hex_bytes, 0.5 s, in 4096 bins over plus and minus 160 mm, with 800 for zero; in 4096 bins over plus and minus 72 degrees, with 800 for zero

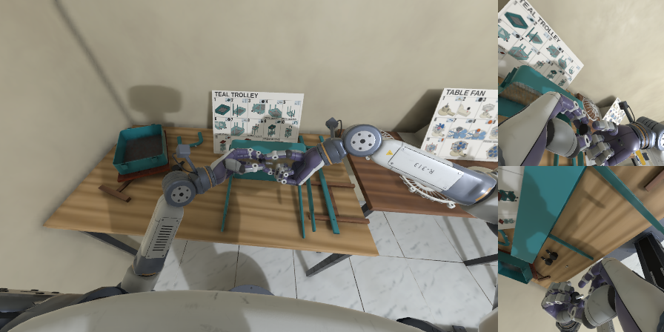R 54 349 309, -100 0 8, -1 100 -9, 20, tips 15 22 125, 15 71 126, 6 44 73, -10 40 66, -22 39 59. L 32 346 311, 100 3 -9, -8 -14 -99, 14, tips 15 -32 124, 24 -61 125, 6 -61 125, -10 -43 55, -22 -42 50. Base. Head 5 49. Camera 617, 0 76 65, 100 0 0

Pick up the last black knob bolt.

7FC800607800800800C8980080080080080080080080080080080080080980080D800800800800800800FFC800800800800800800800800800800800800800800800800800800800800
